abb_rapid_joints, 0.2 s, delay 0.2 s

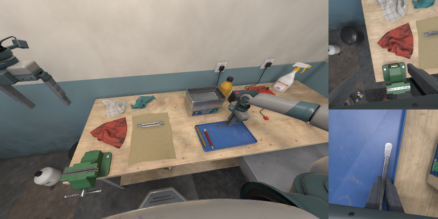R joints 60 72 -82 95 79 -70 -67, 516 -539 917, 0 0 -100, 100 2 0, 12. L joints 121 66 -106 110 -74 97 -137, 514 413 1261, 0 0 -100, 0 -100 0, 128. Torso joints 857. Base. Head -8 48. Camera 133 -11 1580, 66 -9 -75, -14 -99 0
T_ROB_R: MoveAbsJ [59.8,72.4,-81.6,95.3,78.6,-70.3,-67.1], vmax, fine, tool0;
T_ROB_R: g_MoveTo 12.2;
T_ROB_L: MoveAbsJ [121.4,66.4,-106.4,110.5,-74.1,97.3,-136.6], vmax, fine, tool0;
T_ROB_L: g_MoveTo 128.0;
Set_torso [856.7];
Set_base [0.0,0.0,0.0];
Set_head [-8.0,48.1];

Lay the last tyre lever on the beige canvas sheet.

T_ROB_R: MoveAbsJ [61.8,74.0,-80.2,98.1,79.5,-73.7,-66.3], vmax, fine, tool0;
T_ROB_R: g_MoveTo 0.2;
Set_base [-0.1,0.0,0.0];
